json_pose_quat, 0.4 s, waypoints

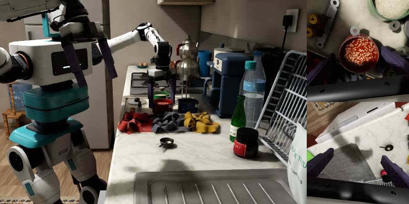R 508 -240 270, 38 0 -93, 0 100 0, 128. L 452 264 52, 1 0 -100, 36 93 0, 122. Base. Camera 1061 -867 446, -48 83 -29, 86 50 0
{"right": {"position": [0.508, -0.240, 0.270], "rotation": [0.191, -0.002, 0.982, 0.000], "gripper": 0.128}, "left": {"position": [0.452, 0.264, 0.052], "rotation": [0.004, 0.183, 0.983, 0.000], "gripper": 0.122}, "base": [0.000, 0.000, 0.000]}

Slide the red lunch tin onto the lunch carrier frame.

{"right": {"rotation": [0.186, -0.001, 0.982, 0.000]}, "left": {"position": [0.452, 0.264, 0.051], "gripper": 0.091}}
